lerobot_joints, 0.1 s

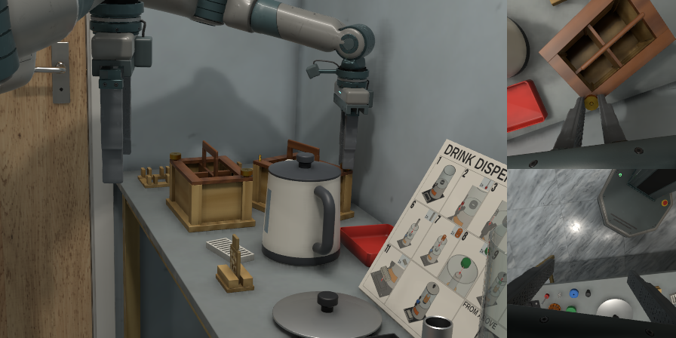R joints 83 43 -75 139 -87 100 -104, 406 -176 309, 0 0 -100, -35 94 0, 128. L joints 61 67 -71 77 81 -80 32, 581 601 127, -1 0 -100, -39 92 0, 23. Torso joints 777. Base. Camera 860 -1141 597, -26 93 -27, 96 28 3
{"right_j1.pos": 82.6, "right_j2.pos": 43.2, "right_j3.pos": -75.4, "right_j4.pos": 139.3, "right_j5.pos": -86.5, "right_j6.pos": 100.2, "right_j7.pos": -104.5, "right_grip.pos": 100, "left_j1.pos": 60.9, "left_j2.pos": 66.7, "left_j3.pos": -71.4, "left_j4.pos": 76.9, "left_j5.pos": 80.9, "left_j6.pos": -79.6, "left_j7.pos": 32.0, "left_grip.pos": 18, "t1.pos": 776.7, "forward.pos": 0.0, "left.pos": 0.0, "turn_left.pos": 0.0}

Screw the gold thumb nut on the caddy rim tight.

{"right_j1.pos": 82.6, "right_j2.pos": 43.1, "right_j3.pos": -75.4, "right_j4.pos": 139.3, "right_j5.pos": -86.5, "right_j6.pos": 100.2, "right_j7.pos": -104.5, "right_grip.pos": 100, "left_j1.pos": 60.7, "left_j2.pos": 66.6, "left_j3.pos": -71.5, "left_j4.pos": 76.7, "left_j5.pos": 80.9, "left_j6.pos": -79.3, "left_j7.pos": 30.5, "left_grip.pos": 0, "t1.pos": 776.7, "forward.pos": 0.0, "left.pos": 0.0, "turn_left.pos": 0.0}
